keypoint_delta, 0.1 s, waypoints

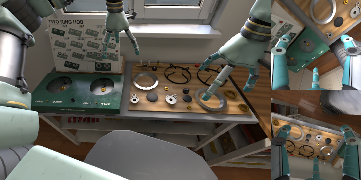R 263 267 259, 0 100 0, -96 0 29, 142, tips 0 -82 147, 71 41 147, -71 41 147. L -71 279 484, 0 100 0, 96 0 -29, 142, tips 0 82 147, 71 -41 147, -71 -41 147. Base. Head 17 49. Camera 563, 0 76 65, 100 0 0

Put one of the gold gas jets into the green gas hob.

R501509503493500503508500498t500509500i492496500m508496500 L496500498
